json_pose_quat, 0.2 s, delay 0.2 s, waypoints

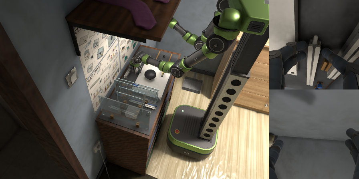R 606 -417 1056, 63 -68 -38, 23 -31 92, 123, tips 0 -71 145, 12 69 146, -12 69 146. L 642 2 831, -7 -29 -95, 99 7 -9, 29, tips 0 23 146, 12 -23 147, -12 -23 147. Base. Camera 185 1222 2105, 23 -60 -76, -93 -36 0
{"right": {"position": [0.606, -0.417, 1.056], "rotation": [0.512, 0.781, 0.287, 0.214], "gripper": 0.123, "thumb": [0.000, -0.071, 0.145], "index": [0.012, 0.069, 0.146], "middle": [-0.012, 0.069, 0.146]}, "left": {"position": [0.642, 0.002, 0.831], "rotation": [0.074, 0.668, 0.729, -0.132], "gripper": 0.029, "thumb": [0.000, 0.023, 0.146], "index": [0.012, -0.023, 0.147], "middle": [-0.012, -0.023, 0.147]}, "base": [0.000, 0.000, 0.000]}

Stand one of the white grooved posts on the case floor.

{"right": {"position": [0.606, -0.418, 1.056], "rotation": [0.506, 0.785, 0.286, 0.214], "gripper": 0.122, "thumb": [0.000, -0.070, 0.145], "middle": [-0.012, 0.068, 0.146]}, "left": {"position": [0.641, 0.002, 0.830], "rotation": [0.081, 0.667, 0.728, -0.133], "gripper": 0.018, "thumb": [0.000, 0.018, 0.146], "index": [0.012, -0.018, 0.147], "middle": [-0.012, -0.018, 0.147]}}
